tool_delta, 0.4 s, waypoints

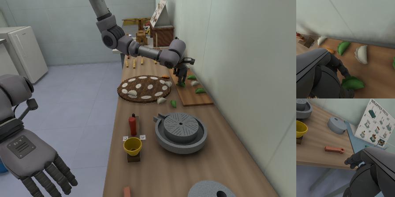R -250 375 241, 0 100 0, 88 0 -47, 96, tips 15 -12 123, 26 105 124, 5 106 125, -16 106 122, -40 102 103. L 167 442 834, -9 99 -11, -45 -14 -88, 8, tips 15 -30 124, 22 -63 125, 5 -44 72, -11 -40 63, -27 -38 57. Base. Camera 483, -2 54 84, 100 4 0

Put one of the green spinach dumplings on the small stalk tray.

R500500500 L458496467500501495492t500497499i500502500m500500497r500499498l500499498
